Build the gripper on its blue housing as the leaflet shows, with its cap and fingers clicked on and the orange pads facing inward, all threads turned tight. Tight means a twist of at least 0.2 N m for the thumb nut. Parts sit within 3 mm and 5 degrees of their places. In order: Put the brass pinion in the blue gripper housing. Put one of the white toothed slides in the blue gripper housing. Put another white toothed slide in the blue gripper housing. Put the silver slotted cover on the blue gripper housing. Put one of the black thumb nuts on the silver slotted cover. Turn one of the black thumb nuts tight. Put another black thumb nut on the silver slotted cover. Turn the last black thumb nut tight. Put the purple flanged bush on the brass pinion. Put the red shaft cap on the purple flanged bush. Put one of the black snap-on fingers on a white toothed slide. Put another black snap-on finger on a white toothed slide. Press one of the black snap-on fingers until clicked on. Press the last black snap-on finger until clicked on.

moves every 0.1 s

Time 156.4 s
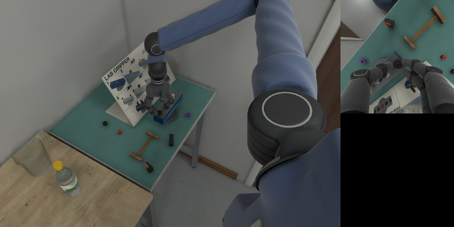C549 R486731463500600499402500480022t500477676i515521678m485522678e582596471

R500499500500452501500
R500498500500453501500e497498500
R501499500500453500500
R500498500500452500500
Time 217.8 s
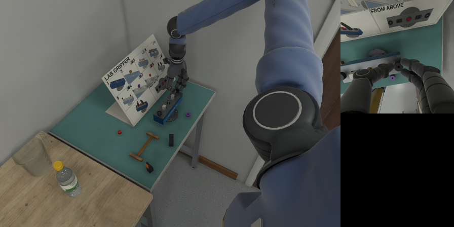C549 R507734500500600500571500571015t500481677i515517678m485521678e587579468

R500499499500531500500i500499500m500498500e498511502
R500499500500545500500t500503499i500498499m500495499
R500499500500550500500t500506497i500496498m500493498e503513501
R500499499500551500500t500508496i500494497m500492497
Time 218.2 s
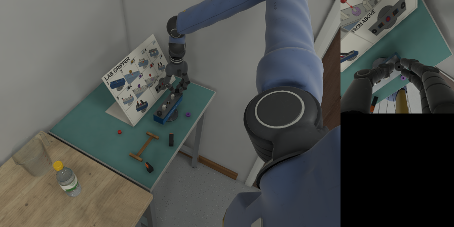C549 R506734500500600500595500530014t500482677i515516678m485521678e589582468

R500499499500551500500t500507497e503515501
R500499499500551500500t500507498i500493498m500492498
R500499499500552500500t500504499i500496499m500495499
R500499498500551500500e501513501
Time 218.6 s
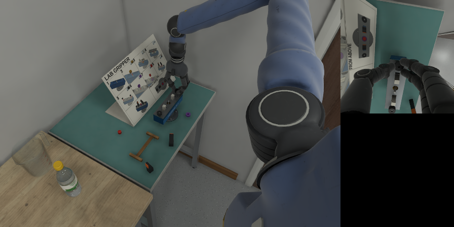C549 R507734501500600500585500448012t500483676i515516678m485520678e591586468

R500500498500551500500
R500500498500551500500e501514501
R500500498500551500500
R499500498500551500500e502514500
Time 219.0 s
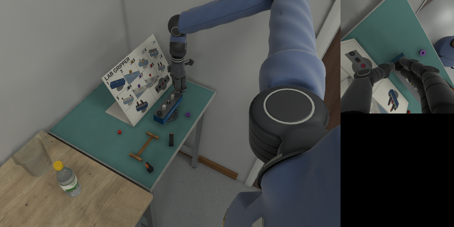C549 R508734501500600500527500404012t500483677i515516678m485519678e595591467

R499500498500551500500
R499499497500550500500e503516500
R499500497500551500500
R498500498500551500500e499513501
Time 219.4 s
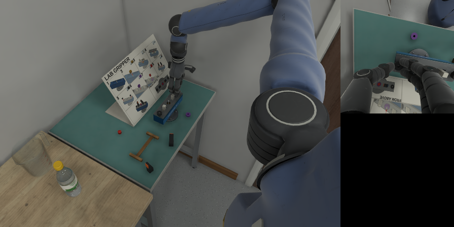C549 R508734501500600500462500408012t500482677i515515678m485519678e598596467

R498500498500549500500
R498500498501549500500e500515500
R499500498501549500500i500498499m500498499
R498500498500549501500e502515499
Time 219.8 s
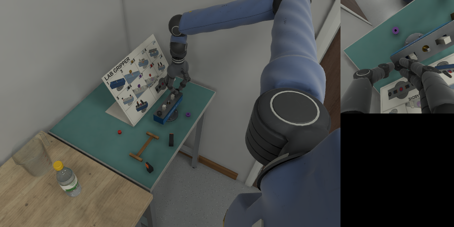C549 R508734501501600500410501457012t500481677i515514678m485518678e600601466

R498500498500549501500
R498500498500549500500e498514500
R498500498500549500500
R498500498500549500500e500515499
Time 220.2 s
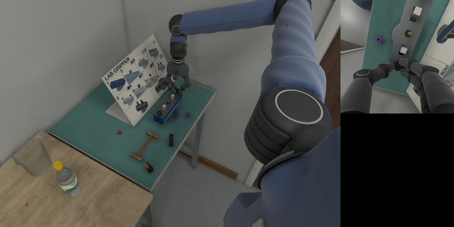C549 R508734500500600500407500536012t500481677i515514677m485518678e602606465

R498500498501549500500
R498499498501549500500e500514499
R498499498500549501500
R498500499500549501500e501515498
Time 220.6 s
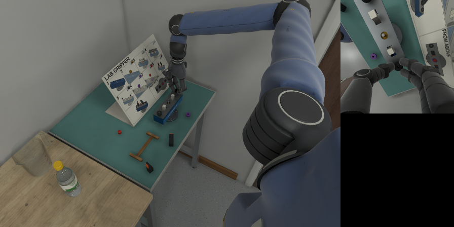C549 R508734500500600500446500584012t500482677i515514677m485518678e603612464

R498499499500542500500
R499499499500523500500
hold
hold
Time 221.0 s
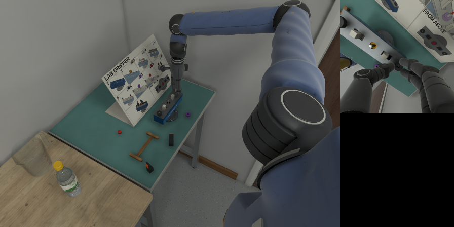C549 R507734500500600499491501600012t500482677i515515677m485519678e604615464

R500494499i500499500
R500490499501498500500t500502499m500499500e495490503
R500492499501491500500t500498500i500501500m500501500e494482504
R500496499500482500500t500491501i500507500m500506500e492487504
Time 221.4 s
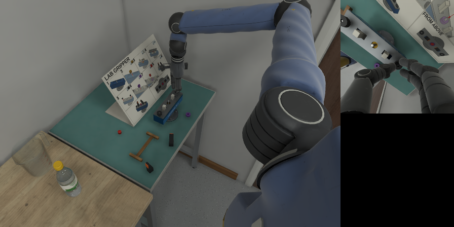C549 R507731500500600500485500599008t500485676i515514677m485517677e604611464

R500498498500478500500t500492501i500508501m500504501
R501499499500477500500
R501499499500476500500
R501498499500467500500e493494503
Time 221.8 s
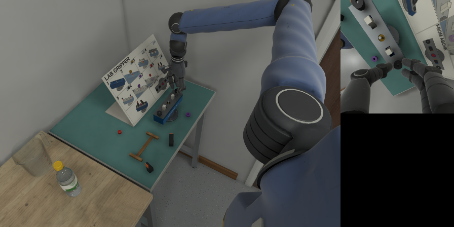C549 R507732500500600500453500588022t500477677i515521678m485522678e603607465

R501498499500457500500
R502499500500452500500e493488503
R502499500500450500500
R501498500500450500500e492489503
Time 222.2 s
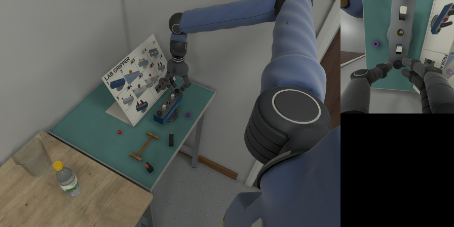C549 R508732500500600500408500539022t500477677i515521678m485522678e601602465

R500498500500450500500e492492503
R500499500500450500500
R500499500500450500500e489491503
R499498500500451500500
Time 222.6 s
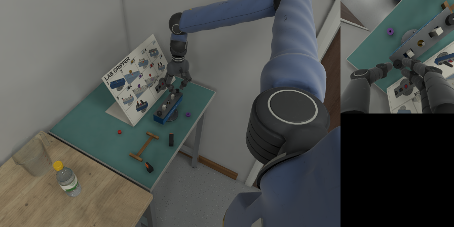C549 R508732501500600500404500474022t500477677i515521678m485522678e600597466

R499498500500451500500e489490503
R500499499500450500500
R500498499500450500500e488492503
R499498500500450500500
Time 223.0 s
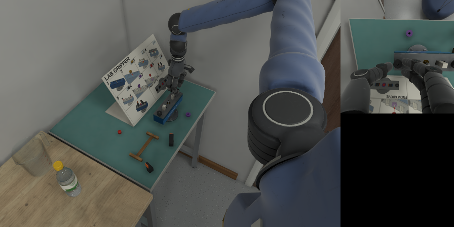C549 R507731501500600500454500411022t500477677i515521678m485522678e597592467

R499498500500449500500e489493503
R499499499500450500500
R499499498500450500500
R499499498500450500500e487493503
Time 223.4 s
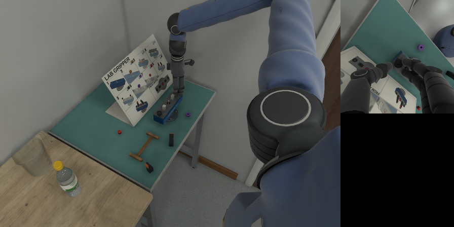C549 R507731501500600500518500402022t500477677i515521678m485522678e593587467

R499498498500450500500
R500498498500450500500
R501499498500450500500e489494502
R500498498500450501500
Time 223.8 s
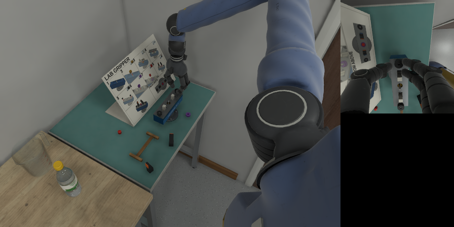C549 R506732501500600500585499448022t500477677i515522678m485522678e590583468

R500498498500450501500
R500498498500450500500e488494502
R501499497500450500500
R500498498500451500500e491493501
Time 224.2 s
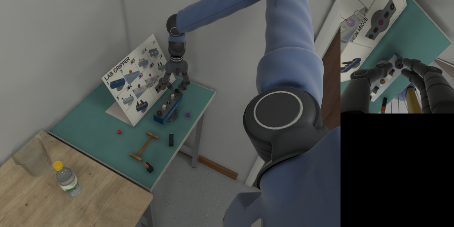C549 R506732500500600500599500511022t500477677i515522678m485522678e588579468

R501498498500450500500
R501499497500450500500e491493501
R501499498500458500500
R501498499500477500500
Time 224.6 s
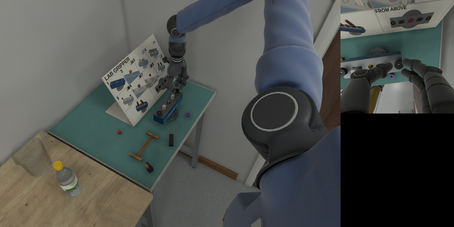C549 R506732500500600500562500579022t500477677i515522678m485522678e585574468

R501498499
hold
hold
R500504499t500505500i500495500m500494500
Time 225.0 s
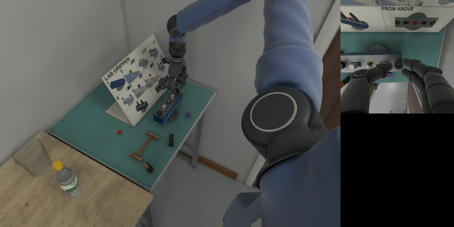C549 R507731500500600500557500582022t500477677i515522678m485522678e585574468

R500508499500504500500
R500506499500521500500t500505500i500494500m500494500e496512503
R500501499500539500500t500505500i500494500m500499500e502514502
R500500499500548500500t500501500i500494500
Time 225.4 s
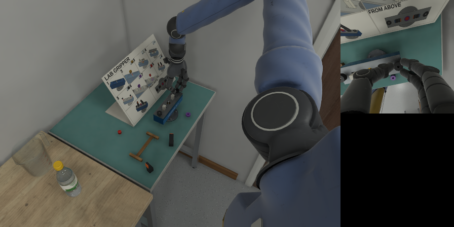C549 R507734500500600500579500562013t500481677i515516678m485518679e585577468

R499501499500550501500i500494500e501514502
R499501499501550500500t500499499i500493499
R499500499500551500500i500493499e503513501
R499501499500551500500t500503499i500496498m500496499
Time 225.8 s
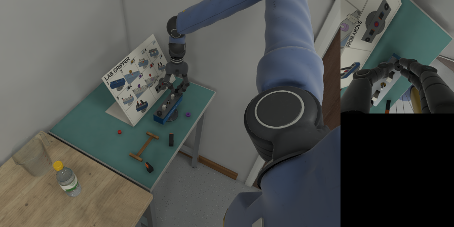C549 R507734501500600500600500493013t500480677i515513679m485519679e588581468

R499500498500551501500t500507498i500496498m500494498e502514501
R498500498500551501500t500510497i500495497m500492497
R499500498500551500500i500493497m500491497e503514501
R498500498500550500500t500505498i500496498m500494498
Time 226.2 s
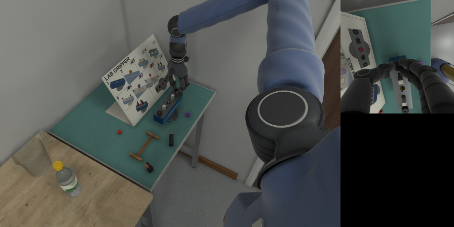C549 R507734501500600500574500433010t500483676i515513678m485519678e591585468

R498500498500550500500i500496499
R498500498501551500500e501514501
R498500498501551501500
R498500498500550501500e503514500
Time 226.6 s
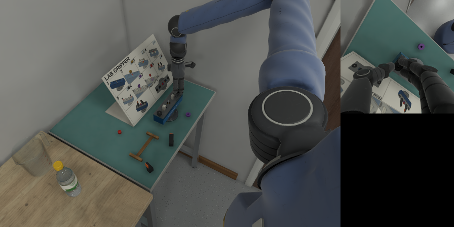C549 R508734501500600500500500400011t500482676i515513678m485519678e594589467

R498500498500550501500
R498500499500550500500e500513501
R498500499500551500500
R498500499501551500500e501515500
